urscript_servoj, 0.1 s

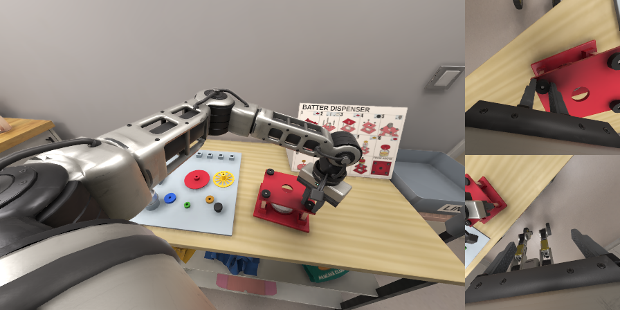R joints 117 48 -93 115 -66 98 -112, 365 -172 330, 0 0 -100, 0 -100 0, 110. L joints 88 18 -100 86 -92 79 -126, 463 40 117, 0 0 -100, 25 97 0, 25. Torso joints 462. Base. Head 39 39. Camera 107 54 526, 60 49 -63, 63 -78 0
servoj([2.0420, 0.8344, -1.6247, 2.0019, -1.1581, 1.7041, -1.9546]) # right
rq_move(0) # right
servoj([1.5287, 0.3123, -1.7421, 1.4982, -1.6031, 1.3858, -2.1986]) # left
rq_move(196) # left
set_torso([0.462])
set_base([0.000, 0.000, 0.0000])
set_head([0.6779, 0.6816])

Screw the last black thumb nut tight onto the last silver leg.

servoj([1.5287, 0.3125, -1.7421, 1.4987, -1.6032, 1.3857, -2.2067]) # left
rq_move(166) # left
set_base([0.000, 0.000, 0.0001])
